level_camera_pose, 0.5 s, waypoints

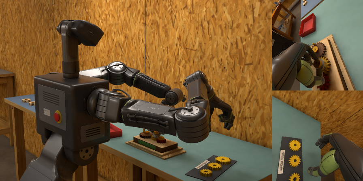R 317 411 1319, 3 100 1, 93 -4 37, 67, tips 15 6 124, 24 88 125, 6 88 125, -10 40 66, -21 39 59. L 93 526 1580, 0 100 -2, 77 -1 -64, 18, tips 17 -24 107, 17 -69 108, 6 -44 70, -10 -41 60, -22 -40 55. Base. Camera 1453, 0 20 98, 100 0 0
R579603580503600501593496537067t500500500i500500500m500500500r500500500l500500500 L523631645500600498577499436018t500500500i500500500m500500500r500500500l500500500 B500500500

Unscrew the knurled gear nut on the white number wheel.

R579603580503600501593496537066i500501500l500500501 L523631646499600499487499401018t501500501m500500503r500501505l501500505
